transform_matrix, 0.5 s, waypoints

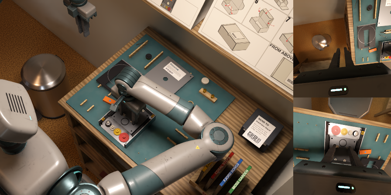R 450 -41 51, 0 0 -100, -1 100 0, 51. L 557 300 186, 0 0 -100, 1 -100 0, 17. Base. Camera -27 -510 1331, 40 32 -86, 67 -74 3
right matrix: -1.000 -0.006 -0.004 0.450 -0.006 1.000 0.004 -0.041 0.004 0.004 -1.000 0.051; gripper: 0.051
left matrix: 1.000 0.005 0.002 0.557 0.005 -1.000 0.000 0.300 0.002 0.000 -1.000 0.186; gripper: 0.017
base: 0.000 0.000 0.000

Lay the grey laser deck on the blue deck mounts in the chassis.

right matrix: -1.000 0.003 -0.003 0.453 0.003 1.000 0.002 -0.041 0.003 0.002 -1.000 0.047; gripper: 0.041
left matrix: 1.000 0.005 0.002 0.558 0.005 -1.000 0.000 0.300 0.002 0.000 -1.000 0.186
